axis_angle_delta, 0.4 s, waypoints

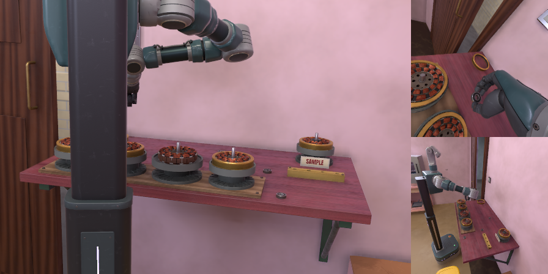R 443 -27 173, 0 0 -100, 97 22 0, 22, tips 14 26 124, 24 65 125, 6 63 125, -10 43 56, -22 42 51. Base. Camera -1071 -97 478, 96 -14 -24, -13 -99 4

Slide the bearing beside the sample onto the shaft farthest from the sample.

position: -3.7 12.9 2.2; rotation: -0.01 0.01 1.00 15.3; gripper: 0.8; thumb: 0.0 1.2 -0.3; index: -0.1 -0.5 -0.2; middle: 0.0 -0.7 -0.3; ring: 0.0 0.0 0.0; little: 0.1 -0.1 0.1
base: 0.0 0.0 0.0
